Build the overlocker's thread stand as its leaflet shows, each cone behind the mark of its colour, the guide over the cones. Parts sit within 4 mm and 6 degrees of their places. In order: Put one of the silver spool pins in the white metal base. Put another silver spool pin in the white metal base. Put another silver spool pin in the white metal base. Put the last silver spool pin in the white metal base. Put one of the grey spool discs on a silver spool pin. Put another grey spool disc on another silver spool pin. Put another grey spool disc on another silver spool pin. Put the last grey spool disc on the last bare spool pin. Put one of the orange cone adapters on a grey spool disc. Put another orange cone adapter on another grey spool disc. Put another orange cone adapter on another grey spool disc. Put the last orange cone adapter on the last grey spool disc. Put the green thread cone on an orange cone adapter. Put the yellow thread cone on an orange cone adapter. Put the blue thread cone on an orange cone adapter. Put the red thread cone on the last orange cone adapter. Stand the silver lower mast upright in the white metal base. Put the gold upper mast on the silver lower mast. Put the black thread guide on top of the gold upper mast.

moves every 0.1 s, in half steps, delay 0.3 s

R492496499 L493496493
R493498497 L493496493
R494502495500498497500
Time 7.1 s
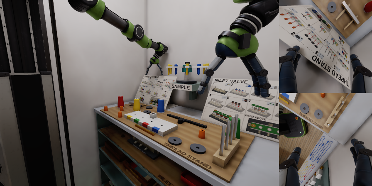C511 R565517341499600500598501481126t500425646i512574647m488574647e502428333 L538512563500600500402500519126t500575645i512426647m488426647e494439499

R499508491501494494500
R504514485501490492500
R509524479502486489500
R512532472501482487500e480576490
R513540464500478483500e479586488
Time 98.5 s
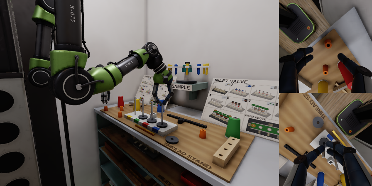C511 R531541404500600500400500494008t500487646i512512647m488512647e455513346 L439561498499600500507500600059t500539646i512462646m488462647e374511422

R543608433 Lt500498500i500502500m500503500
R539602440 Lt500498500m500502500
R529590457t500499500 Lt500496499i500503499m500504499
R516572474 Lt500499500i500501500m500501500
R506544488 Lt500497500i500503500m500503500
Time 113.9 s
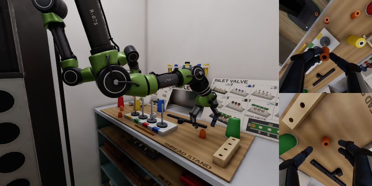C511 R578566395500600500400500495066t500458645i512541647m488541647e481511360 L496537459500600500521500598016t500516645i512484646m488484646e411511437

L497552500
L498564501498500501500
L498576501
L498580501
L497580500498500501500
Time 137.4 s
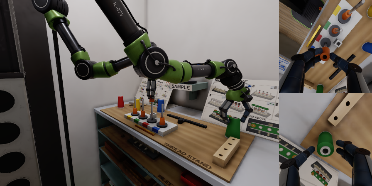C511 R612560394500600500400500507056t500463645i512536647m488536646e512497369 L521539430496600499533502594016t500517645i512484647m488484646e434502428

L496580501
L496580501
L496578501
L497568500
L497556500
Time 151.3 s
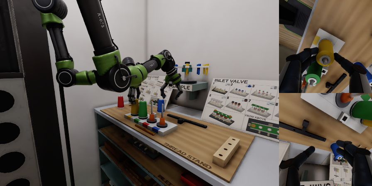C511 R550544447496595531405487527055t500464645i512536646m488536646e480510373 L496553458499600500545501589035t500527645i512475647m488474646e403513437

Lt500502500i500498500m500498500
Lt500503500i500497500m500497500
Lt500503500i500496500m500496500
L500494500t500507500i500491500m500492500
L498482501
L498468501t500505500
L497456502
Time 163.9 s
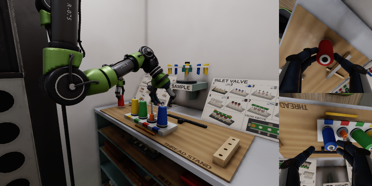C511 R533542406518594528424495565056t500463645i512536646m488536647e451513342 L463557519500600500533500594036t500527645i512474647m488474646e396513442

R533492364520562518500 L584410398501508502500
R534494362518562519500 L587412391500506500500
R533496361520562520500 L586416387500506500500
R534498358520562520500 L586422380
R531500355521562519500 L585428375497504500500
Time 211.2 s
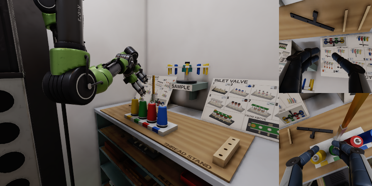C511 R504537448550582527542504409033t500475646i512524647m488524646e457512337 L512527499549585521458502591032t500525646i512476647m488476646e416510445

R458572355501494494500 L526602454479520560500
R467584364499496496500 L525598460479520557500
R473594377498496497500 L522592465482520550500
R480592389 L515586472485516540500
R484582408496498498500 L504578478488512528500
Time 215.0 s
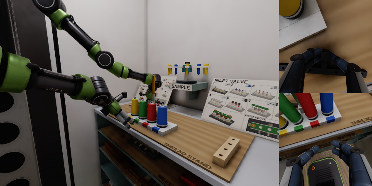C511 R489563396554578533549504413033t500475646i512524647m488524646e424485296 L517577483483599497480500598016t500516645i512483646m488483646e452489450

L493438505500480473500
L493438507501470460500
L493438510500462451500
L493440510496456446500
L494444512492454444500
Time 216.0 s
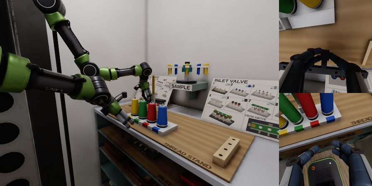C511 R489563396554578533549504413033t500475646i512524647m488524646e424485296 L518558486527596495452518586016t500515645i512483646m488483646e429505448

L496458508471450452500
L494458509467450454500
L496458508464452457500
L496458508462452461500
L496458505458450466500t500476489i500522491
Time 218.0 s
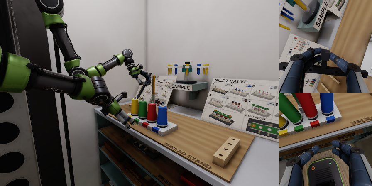C511 R489563396554578533549504413033t500475646i512524647m488524646e424485296 L518524485575563519465562430016t500516645i512483646m488483646e412510448

L509438444454442515500
L510434439456442517500
L511432433458442517500
L513432429460442519500
L514432426461440521500
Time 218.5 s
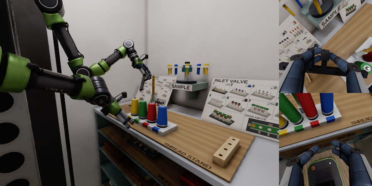C511 R489563396554578533549504413033t500475646i512524647m488524646e424485296 L519513476560576523494534406016t500516645i512483646m488483646e419508449

L516436422462440522500
L515440418464440526500
L515454418467442526500
L515468421471446525500
L514492434476454522500
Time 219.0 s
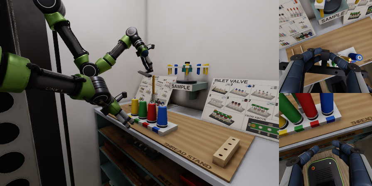C511 R489563396554578533549504413033t500475646i512524647m488524646e424485296 L521500462539590521530509405016t500516645i512483646m488483646e430504448

L510514446483464517500
L506540464488476511500
L501556477492486506500
L497548490
L498528497
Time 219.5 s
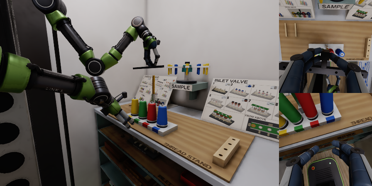C511 R489563395554578533549504413033t500475646i512524647m488524646e424485296 L524495447517598513560500420016t500516645i512483646m488483646e440499444

hold
L497502500500500500500
L497500500
hold
hold
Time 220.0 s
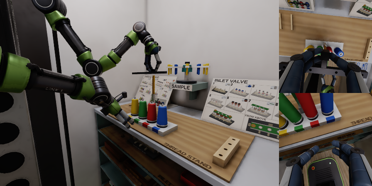C511 R489563396554578533549504413033t500475646i512524647m488524646e424485296 L524503445514598511565499424016t500516645i512483646m488483646e437501443

hold
Lt500477489i500522490m500522490
L496496501
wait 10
L497506500502502503500
L499512498503504505500
L498512497
L499506498502502503500
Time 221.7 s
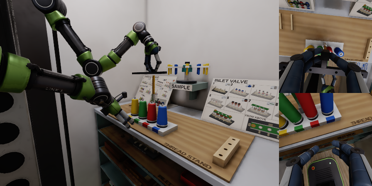C511 R489563396554578533549504413033t500475646i512524647m488524646e424485296 L524503445513598511565500424016t500516645i512483646m488483646e437501443

L497502500
hold
hold
hold
hold
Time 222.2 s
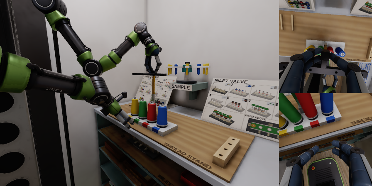C511 R489563396554578533549504413033t500475646i512524647m488524646e424485296 L524505444511599513564503423016t500516645i512483646m488483646e438500442

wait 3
L496498498
L496502498
L496504498
L497506500
L497506500
L498510501
L497514500502498499500
L497522500502496499500
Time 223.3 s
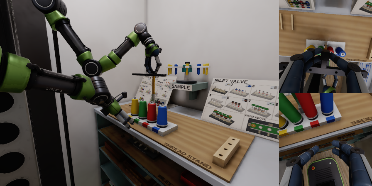C511 R489563396554578533549504413033t500475646i512524647m488524646e424485296 L524506444511599513564503423016t500516645i512483646m488483646e437501442

L496524501502494499500
L496520501
hold
hold
hold
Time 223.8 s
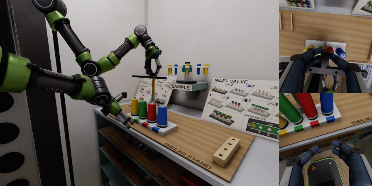C511 R489563396554578533549504413033t500475646i512524647m488524646e424485296 L524509444511598514565503424016t500516645i512483646m488483646e435502442

hold
L500498503499500498500
L503496505
L506496508t500478490
L509494509
L505496507
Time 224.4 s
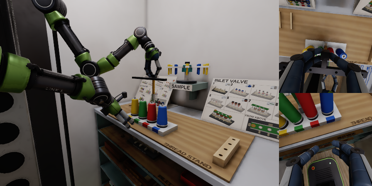C511 R489563395554578533549504413033t500475646i512524647m488524646e424485296 L524511444511598514566503425016t500516645i512483646m488483646e434502441

hold
hold
hold
L494498499499500496500t500483493i500518492m500518492
L490498497501500492500t500487496i500515494m500515494
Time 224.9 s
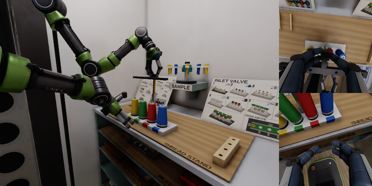C511 R489563395554578533549504413033t500475646i512524647m488524646e424485296 L526510446512598513566502425016t500516645i512483646m488483646e435502442

L488500494502498489500t500489497i500513495m500513495
L487498492502498489500t500490497i500511496m500511496
L488500494501496492500t500490497i500509497m500509497
L491500494t500491497i500508497m500508497
L492500496500496497500i500507497
L493500497500496497500t500492497m500507497
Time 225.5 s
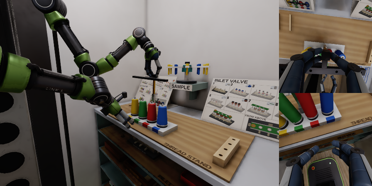C511 R489563396554578533549504413033t500475646i512524647m488524646e424485296 L525510445516598514567500425017t500518646i512484646m488484646e432503441

Li500506498m500507498
L496500498500498497500m500506498
hold
hold
Lt500493498
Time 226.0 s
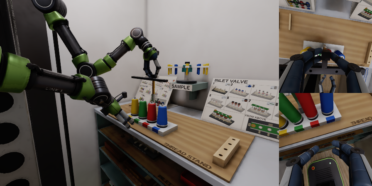C511 R489563395554578533549504413033t500475646i512524647m488524646e424485296 L523510444519597515568498427017t500518646i512484646m488484646e430505441

Li500506498
hold
Lm500506498
Lt500496499i500503499m500503499
Lt500499500i500501500m500501500
Lt500502500i500498500m500498500
Lt500503500i500497500m500497500
Lt500504500i500496500m500496500
Lt500506499i500494500m500494500
Li500496500m500496500
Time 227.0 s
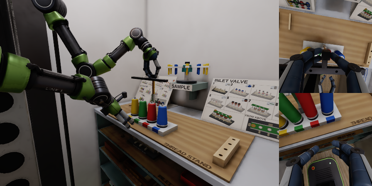C511 R489563395554578533549504413033t500475646i512524647m488524646e424485296 L523511444519597515569498427020t500519646i512482646m488482646e429505441

Li500497500
Lt500501500m500499500
hold
L494490499
L492474496
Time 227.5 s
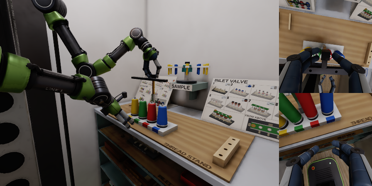C511 R489563395554578533549504413033t500475646i512524647m488524646e424485296 L523511444519597515569498427032t500526646i512476646m488476646e429505441

L489460495
L489452498499498498500
L488458511495498496500
L491474529490494493500
L490492554482492488500
L489510581474488484500
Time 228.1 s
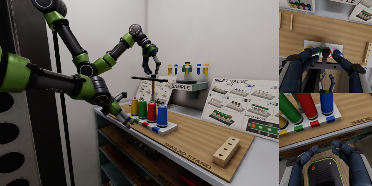C511 R489563395554578533549504413033t500475646i512524647m488524646e424485296 L522505443520597515569497428033t500526646i512476646m488476646e431504441

L486524608464484481500
L483536630455480478500
L479542646448476476500
L474548653445476475500
L476548652449476477500
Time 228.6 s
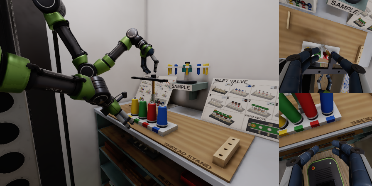C511 R489563395554578533549504413033t500475646i512524647m488524646e424485296 L521505457527596501573480434033t500526646i512476646m488476646e427505446

L480550647453478482500
L485546631461482486500
L491540612467486489500
L494530581480490492500
L497516547489494495500
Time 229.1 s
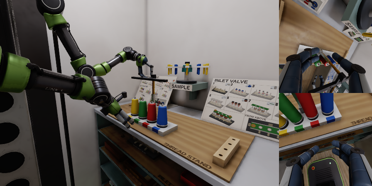C511 R489563396554578533549504413033t500475646i512524647m488524646e424485296 L518514485542587473576450459033t500526646i512476646m488476646e418507457

hold
L498500504
hold
hold
hold
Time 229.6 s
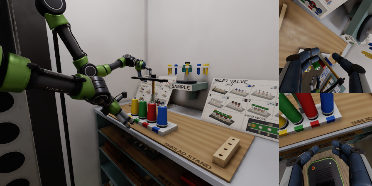C511 R489563396554578533549504413033t500475646i512524647m488524646e424485296 L518519498547581465576443470033t500526646i512476646m488476646e419505464

hold
L499498498
L500498497
hold
hold
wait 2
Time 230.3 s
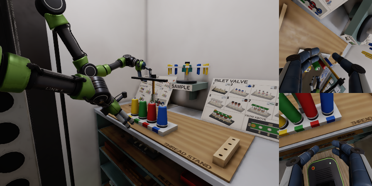C511 R489563396554578533549504413033t500475646i512524647m488524646e424485296 L518519498547581466576443469033t500526646i512476646m488476646e419505464

hold
hold
hold
hold
hold
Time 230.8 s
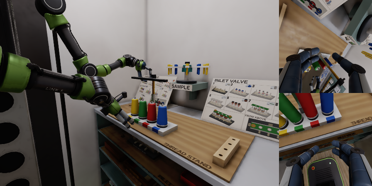C511 R489563396554578533549504413033t500475646i512524647m488524646e424485296 L519519498547581466576443469033t500526646i512476646m488476646e419505464

hold
hold
hold
hold
hold
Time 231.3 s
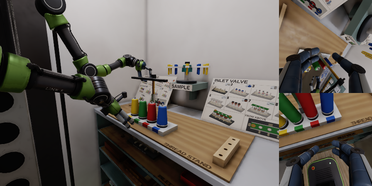C511 R489563396554578533549504413033t500475646i512524647m488524646e424485296 L519519498547581466576443469033t500526646i512476646m488476646e419505464

done
